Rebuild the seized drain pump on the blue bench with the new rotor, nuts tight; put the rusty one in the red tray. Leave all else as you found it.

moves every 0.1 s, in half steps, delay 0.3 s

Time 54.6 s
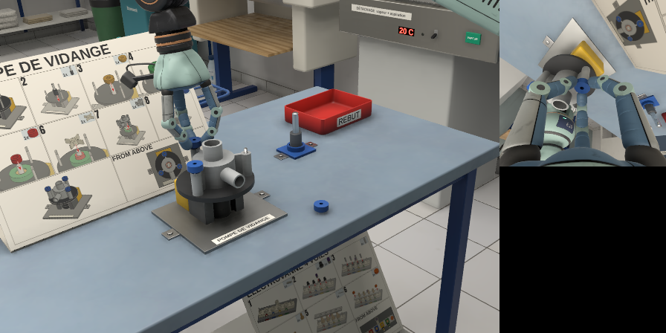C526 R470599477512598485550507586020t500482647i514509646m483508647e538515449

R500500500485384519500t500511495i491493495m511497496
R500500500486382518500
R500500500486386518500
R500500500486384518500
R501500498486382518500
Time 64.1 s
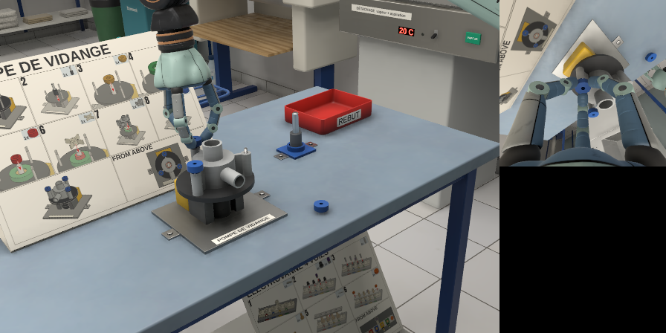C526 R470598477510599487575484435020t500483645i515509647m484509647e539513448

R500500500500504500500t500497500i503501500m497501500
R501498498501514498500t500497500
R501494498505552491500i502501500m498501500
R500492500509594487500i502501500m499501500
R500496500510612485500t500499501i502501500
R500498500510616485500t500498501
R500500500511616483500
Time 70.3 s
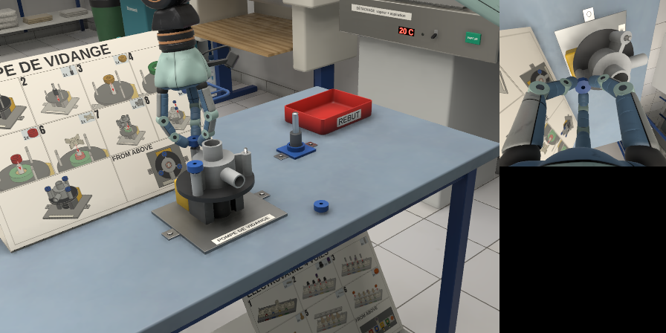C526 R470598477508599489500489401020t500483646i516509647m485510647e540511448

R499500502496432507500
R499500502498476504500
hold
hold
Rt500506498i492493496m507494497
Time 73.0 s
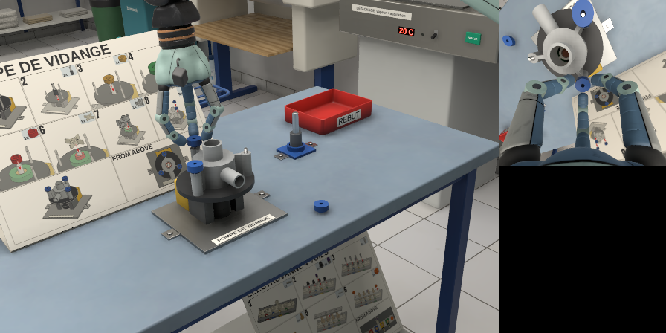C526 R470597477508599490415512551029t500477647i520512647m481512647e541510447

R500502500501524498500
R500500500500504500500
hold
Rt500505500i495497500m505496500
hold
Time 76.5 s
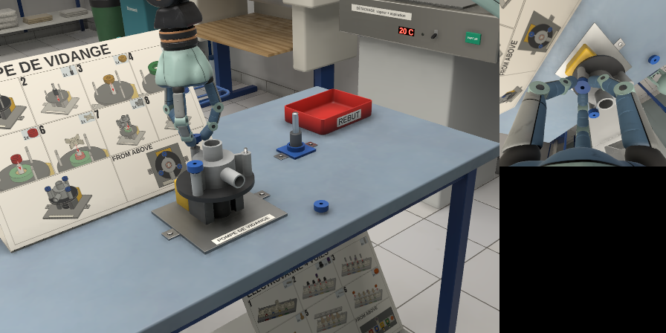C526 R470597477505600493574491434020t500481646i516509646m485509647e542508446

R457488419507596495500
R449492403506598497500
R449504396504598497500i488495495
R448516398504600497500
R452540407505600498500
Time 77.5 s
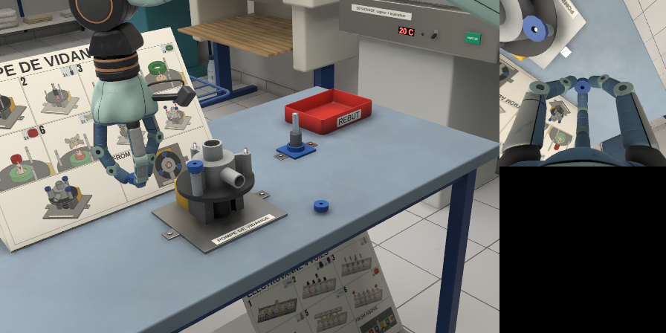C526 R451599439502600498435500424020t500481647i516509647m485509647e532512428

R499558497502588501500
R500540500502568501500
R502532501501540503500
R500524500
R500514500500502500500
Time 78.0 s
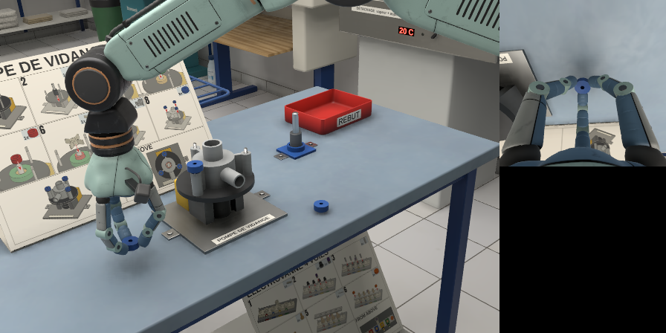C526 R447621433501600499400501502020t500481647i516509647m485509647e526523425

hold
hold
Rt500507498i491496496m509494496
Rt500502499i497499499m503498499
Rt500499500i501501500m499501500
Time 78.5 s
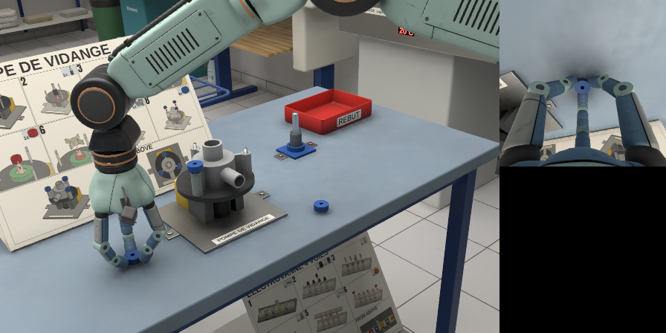C526 R447626433500600500402500520020t500481647i516509647m485509647e525525425

Rt500497500i503502500m498502500
Rt500495500i504502500m496502500
Rt500494500i505503500m494503499
Rt500497500i503502500m496502500
Ri502501500m498501500
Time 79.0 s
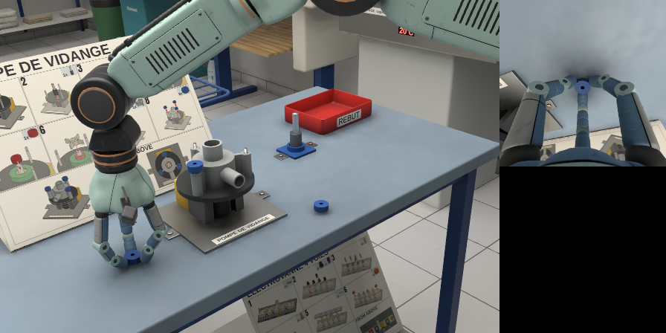C526 R447626433500600500402500520024t500480647i517510647m483510647e525525425

hold
hold
R500480500t500499500i501500500m499501500
R500462500500504500500
R502452501503526499500
R502448501505554498500
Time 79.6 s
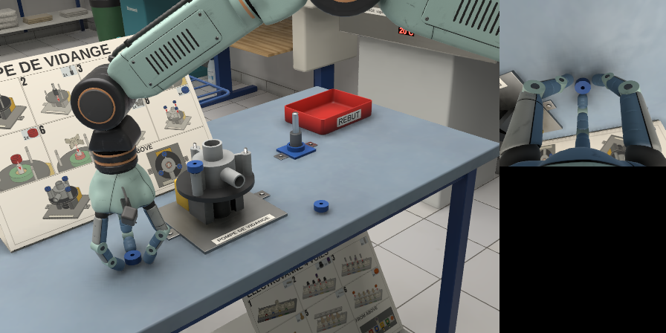C526 R447626433500600500402500520033t500475647i521513647m479512647e525525425

R502438501505578498500
R504428502507592499500
R509418505509598500500
R515412510509598500500
R526410520511600501500
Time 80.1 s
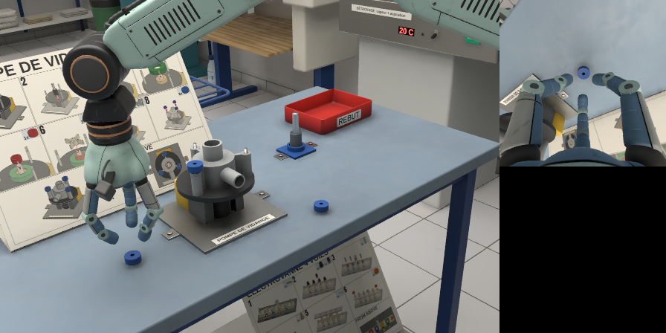C526 R448613434501600503415499553035t500474647i522513647m478513647e528519424

R538422531510598503500
R555446542511598506500
R566470551513596505500
R569492554512598507500
R562510551513598509500
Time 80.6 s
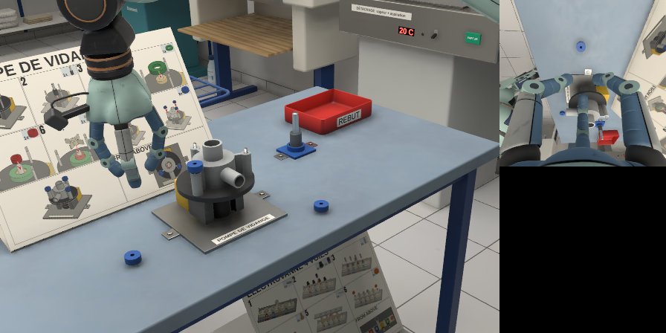C526 R453591438504600509492491599035t500474647i522513647m478513647e535507424

R549522540515598510500
R533530527513594509500
R519536512511576508500
R507536504509550505500
R502534501505526503500
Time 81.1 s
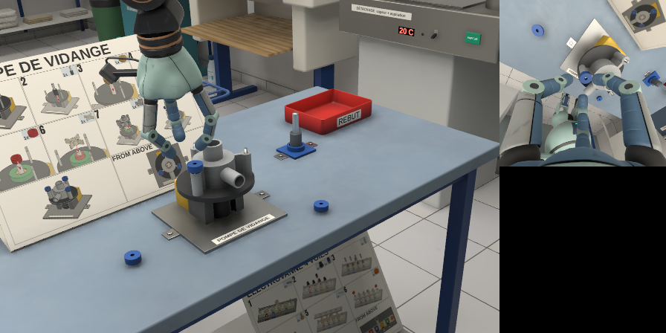C526 R470589451507598516574484566035t500474647i522513647m478513647e545495428

R500528500
R500516500500502500500
hold
hold
hold
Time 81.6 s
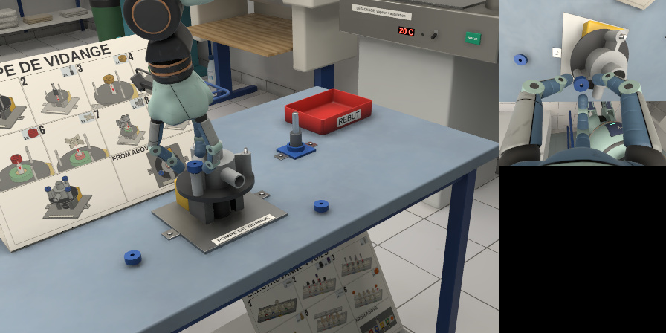C526 R472598453510598518594485529035t500474647i522513647m478513647e543497429

Rt500506500i495498500m505497500
hold
R500502500500498500500t500506500i495497500m505497500
R500500500498488499500t500506500i495497500m506497500
R499500502496448491500t500500499i495497500m505497500
R499500502492408485500i499499499m506497499
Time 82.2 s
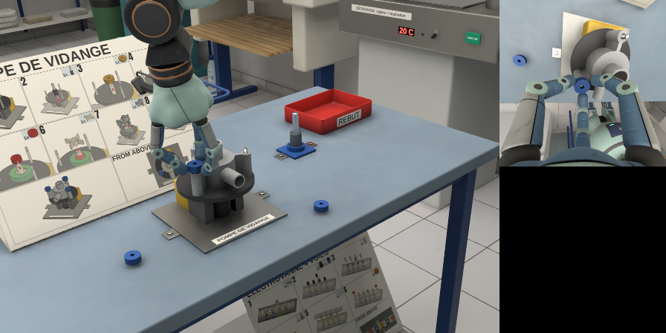C526 R472599453510598518595485529026t500479647i518511647m481511647e543498429

R499500502491390479500t500505498i497497498m504498498
R499500502489386478500t500509498i494495497m507496496
R499500502489384478500t500512496i490492495m511495494
R499500502489384478500t500512496i489492494m513493493
R499500502489388478500
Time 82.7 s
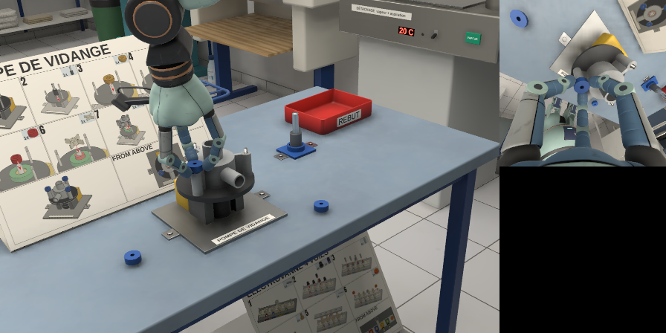C526 R472599453509598519553479582022t500480647i516510647m485508648e543498429

R499500502489388478500i491492495
R499500502488386480500
R499500502489384478500
R500500500491388479500
R500500500491388479500
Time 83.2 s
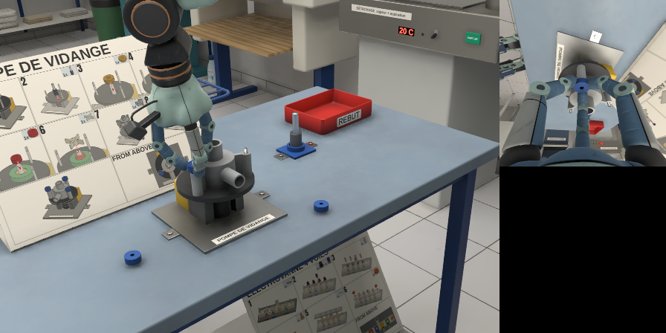C526 R472599453509598518449489585019t500480648i514509646m485508647e543498429

R500500500489386478500i493493496
R500500500489384478500
R500500500491386479500
R500500500491386479500
R500500500491384479500
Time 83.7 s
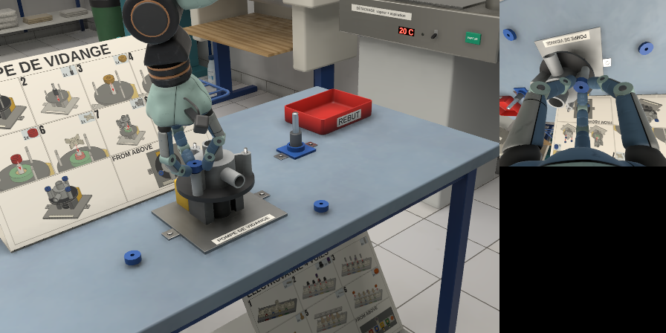C526 R471599453509598517401510497019t500480648i514509645m486508647e543498429

R500500500491386479500t500513494i492494498m510494495
R502500501491388479500
R502500501491384479500
R502500501491384479500i491493496m508492495
R502500501491386479500
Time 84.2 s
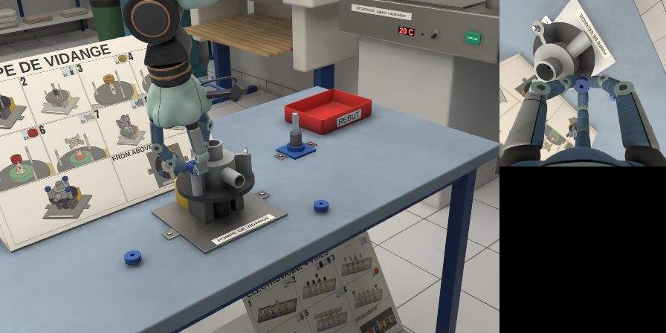C526 R472599453509598517458519411019t500480648i516508646m487508646e543498429

R502500501491388479500
R502500501491386479500
R502500501490386481500i490492495m508492496
R501500503491394482500
R501500503495434488500
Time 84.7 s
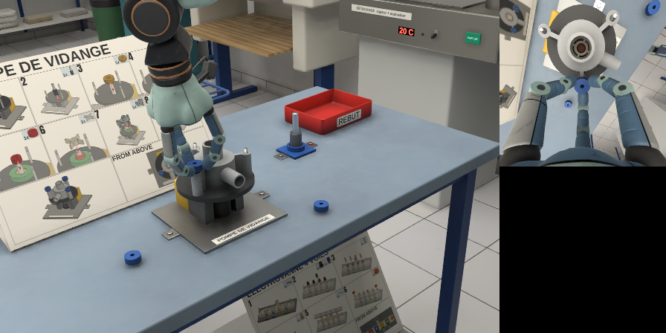C526 R472599453509598517562508422019t500481648i516509647m487508646e543498429

hold
R500502500500496500500t500510495i492492495m506492496
Rt500509496i493493496m505493497
Rt500510495i492492495m506492496
R499500502t500508497i493494496m505494497
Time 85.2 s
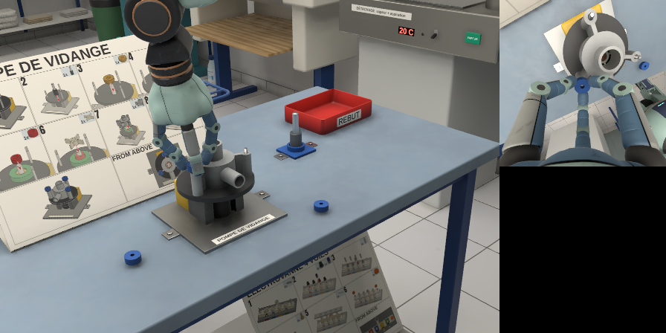C526 R472599453509598517596496471019t500481647i516509647m486509646e543498429

Rt500503499i498498499m502498499
R496500503500502500500t500499500i501501500m499500500
R496500503502506501500t500497500i503501500m498501500
R499500502503514504500t500495500i504502500m496502500
R499496502504552509500t500496500
R499492502508592515500
R500494500510610519500
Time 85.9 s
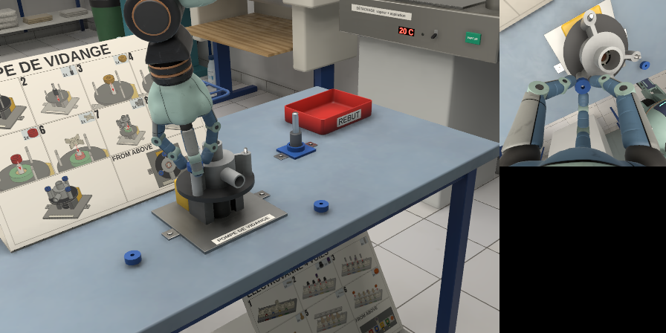C526 R472598453509598518595497468024t500479647i517511648m484511647e543498429

R501498498510614519500i501500500m499500500
R500500500510614519500t500501500i501500499
R500500500510614519500i500500499m499500500
R500500500510614519500
R500500500509614521500
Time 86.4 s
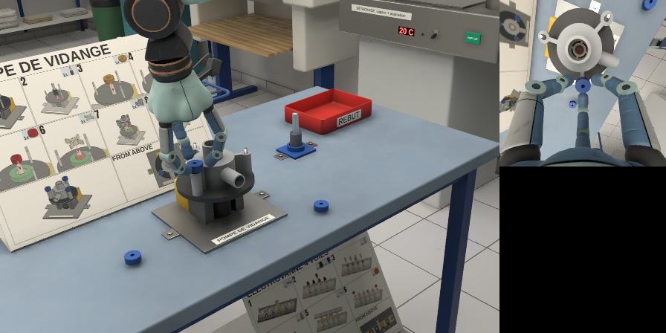C526 R472597453509598517535513407030t500476647i520512648m481512646e544497429

R500500500509616521500
R500500500510614519500i500499500
R500500500510614519500
R500500500510614519500
R500500500510614519500
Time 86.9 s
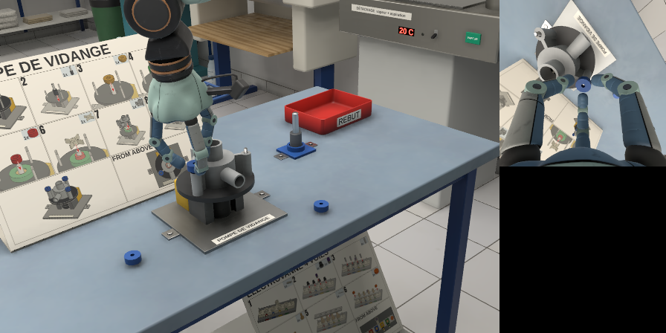C526 R472597453509598517434519428030t500477647i520512647m481511646e544497429

R500500500509614521500
R500500500509612521500
R500500500510614519500
R500500500510616519500
R500500500512614520500
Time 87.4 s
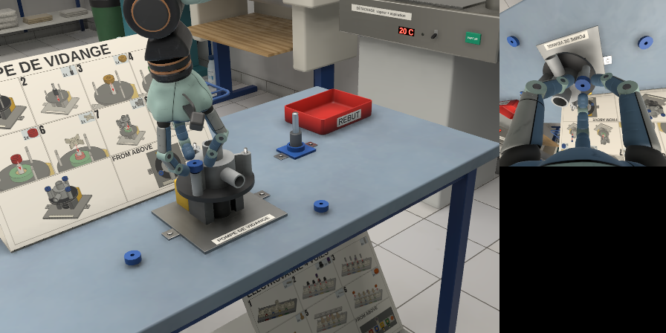C526 R472597453509598517403504525030t500477647i520511647m481511646e544497429

R500500500512612520500
R500500500509614521500
R500500500509614521500
R500500500509616521500
R500502500510614519500
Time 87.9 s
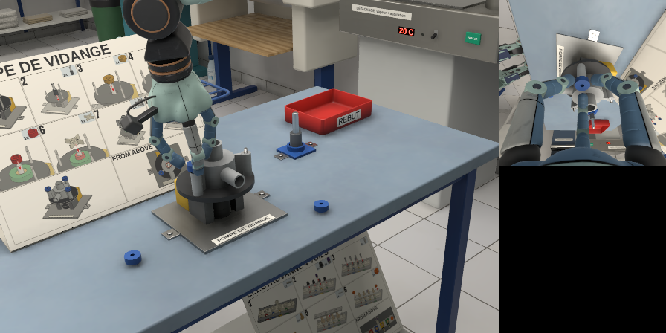C526 R472597453509598518476485596030t500477647i520511647m481511646e543497429

R500504500510612519500
R500506500512612520500
R500506500510606519500
R500504500505566512500
R500502500503524504500
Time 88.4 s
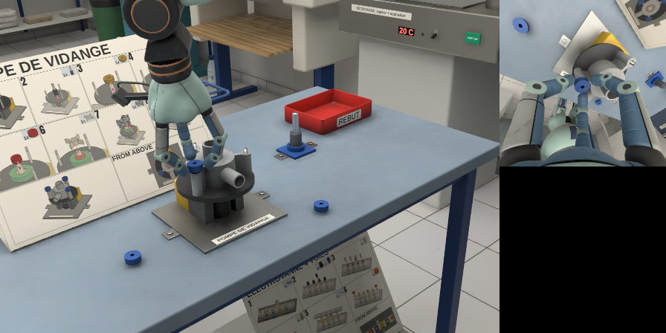C526 R472598453509598517575482563030t500477647i520511647m481511646e543498429

hold
hold
Rt500506500i495498500m504497500
hold
R500500500500498500500t500506500i495498500
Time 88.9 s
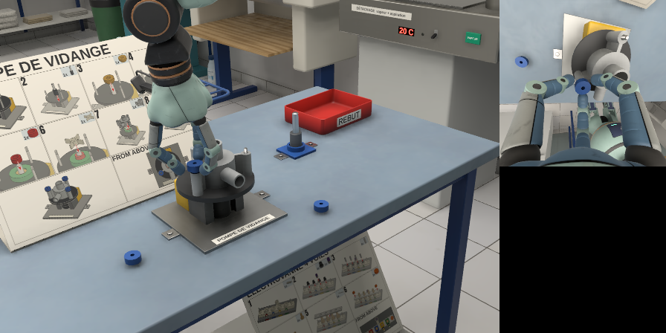C526 R472599453509598518595486528030t500477647i520511647m481511646e543498429

R500500500498488499500t500501500i495497500m500500499
R500500500495448493500t500504498i496498498m504498498
R500502500491408484500t500507496i493495495m509495496
R500500500490390481500t500510496i491493494m512494495
R500500500490386481500t500510495i490492494m513494494
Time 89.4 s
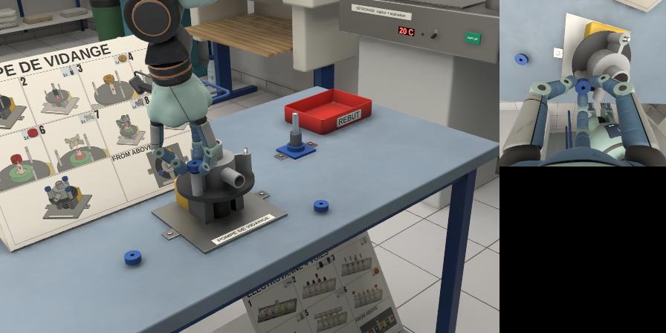C526 R472599453509598518592485536023t500481648i516510648m482510647e543498429

R500500500490386481500
R500498500491386479500t500509496i491492495
R502498501491384479500
R502498501491386479500
R502498501489386478500
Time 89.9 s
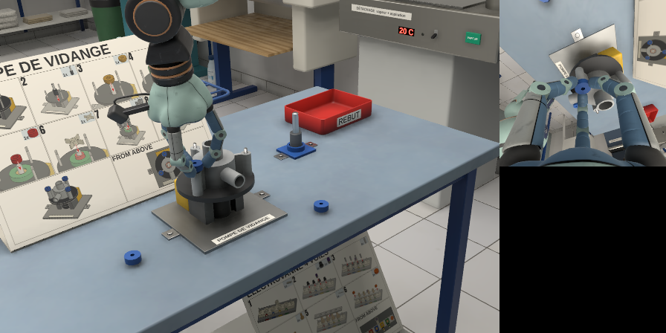C526 R472599453508598517513482597020t500483646i514510646m483510647e543498429

R500500500489384478500
R500500500490384481500t500510496i493493497
R502498501490386481500
R502498501491388479500
R501500503491384479500
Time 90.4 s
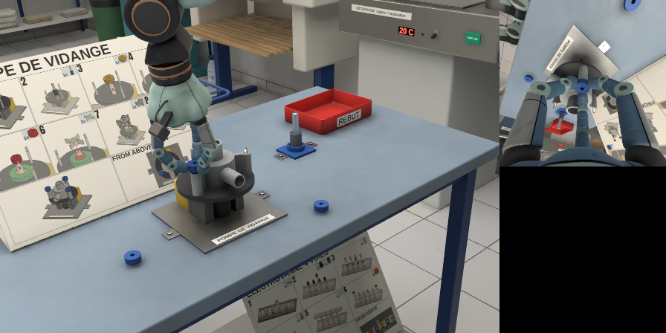C526 R472599453509598517418497557020t500482647i514509645m483509647e543498429

R500500500490384481500
R500500500490386481500
R499500502492386480500
R499500502492386480500
R502500501491386479500t500511495m509494496
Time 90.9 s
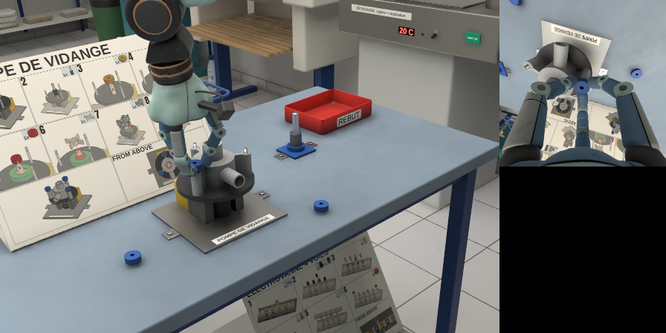C526 R472599453508598516412515455019t500481647i514509645m484509646e544497429

R501500503490386481500
R499500502491386482500
R500500500491386482500t500511495i492492496
R500500500491386482500
R499500502490384481500
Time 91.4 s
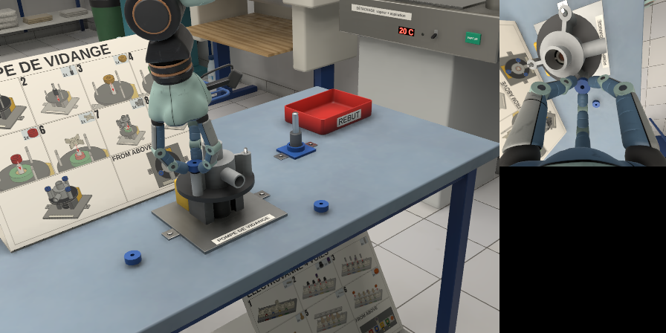C526 R472598453508598516500516401020t500482647i515509646m485509645e543498429

R499500502492386480500
R499500502493392483500i490491494m508493496
R500502500494434490500
R499502502497476496500
R499500502501496498500t500509496i492492495m506494497
